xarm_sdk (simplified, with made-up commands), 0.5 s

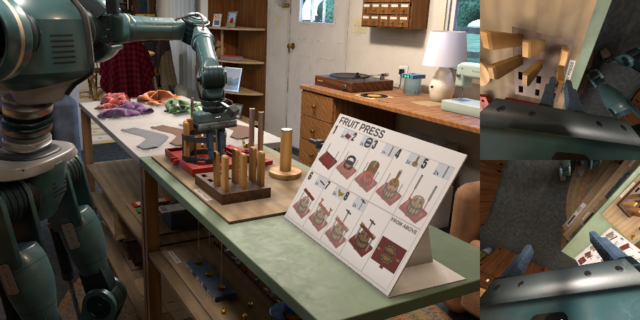R 381 -250 520, 0 0 -100, 0 100 0, 110. L 400 220 134, 3 3 -100, -78 -63 -4, 18. Base. Camera 797 -1127 519, -23 93 -28, 97 24 1
right.set_servo_cartesian([381.5, -249.6, 519.9, 180.0, 0.0, -180.0])
right.set_gripper_position(850)
left.set_servo_cartesian([400.2, 220.0, 134.2, -177.5, 0.3, -50.9])
left.set_gripper_position(138)
base.move(0.0, 0.0, 0.0)

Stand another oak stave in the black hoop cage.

left.set_servo_cartesian([400.4, 220.2, 143.2, -177.7, 0.4, -50.8])
left.set_gripper_position(0)
